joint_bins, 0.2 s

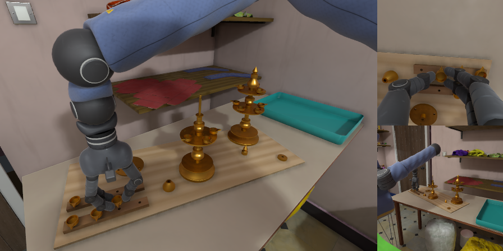R joints 114 9 -114 107 -65 17 107, 664 103 66, 0 0 -100, 17 99 0, 18, tips 0 -22 177, 15 19 178, -15 19 178. Torso joints 571. Camera 282 136 478, 73 -48 -49, -55 -84 2

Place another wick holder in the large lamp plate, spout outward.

134 131 127 129 129 134 118 6 128 128 128 128 128 128 128 128 128 128
